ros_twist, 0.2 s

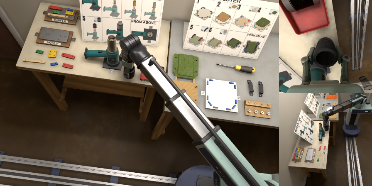R 610 -550 841, -1 0 -100, 23 97 0, 58. Base. Camera 566 11 1860, -2 -40 -92, -99 -12 7

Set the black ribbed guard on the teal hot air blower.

twist: {linear: {x: 0.000, y: 0.000, z: 0.000}, angular: {x: 0.00, y: 0.00, z: 0.00}}
gripper: {position: 0.019}
cmd_vel: {linear: {x: 0.000, y: 0.000}, angular: {z: 0.00}}
